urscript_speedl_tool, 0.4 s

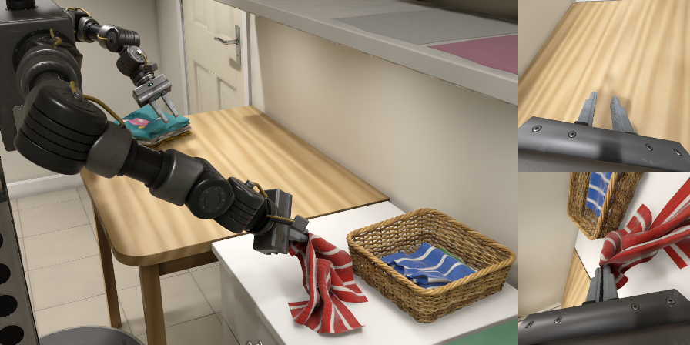R 69 579 1008, 57 60 56, -11 73 -67, 2. L -282 568 1720, 56 72 -42, -80 33 -50, 26. Camera 691, -1 40 91, 100 2 0

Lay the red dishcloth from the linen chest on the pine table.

speedl(in_tool([-0.037, -0.079, -0.006, 0.05, -0.05, -0.41]), a=5) # right
rq_move(255) # right
speedl(in_tool([0.000, 0.000, 0.000, 0.00, 0.00, 0.00]), a=5) # left
rq_move(195) # left
